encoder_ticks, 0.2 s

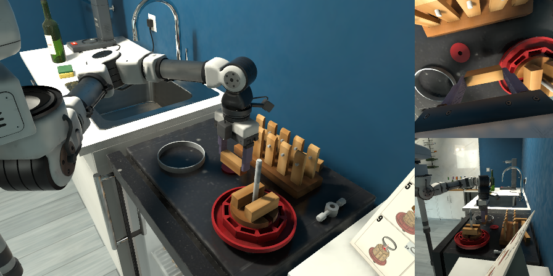R joints -49 93 81 119 83 96 115, 651 -76 99, 0 0 -100, -10 -100 0, 79. Torso joints 657. Base. Camera 175 -510 568, 56 63 -54, 75 -67 0
1488,3106,2975,3408,2994,3142,3353,79,657,0,0,2048

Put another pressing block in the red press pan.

1586,3134,2960,3333,2971,3151,3330,68,657,0,0,2048
